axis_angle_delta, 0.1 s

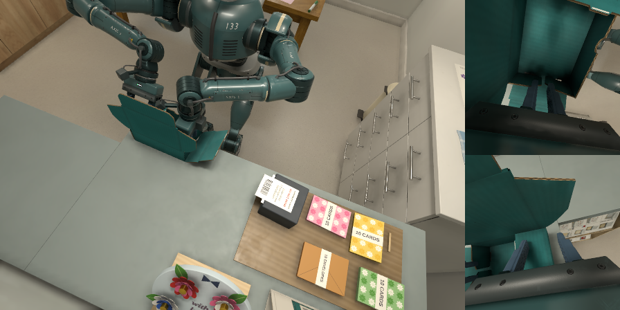R 522 -95 92, 64 -1 -77, -2 -100 0, 58. L 500 84 65, 2 -1 -100, -100 1 -2, 19. Base. Camera 873 303 741, -47 -9 -88, -37 93 10

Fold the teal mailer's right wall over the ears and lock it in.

right position: 0.2 0.1 -2.6; rotation: -0.62 0.78 0.00 1.0; gripper: 5.4
left position: 0.1 0.2 -1.2; rotation: 0.22 0.97 0.00 0.9; gripper: 2.0
base: 0.0 0.0 0.0
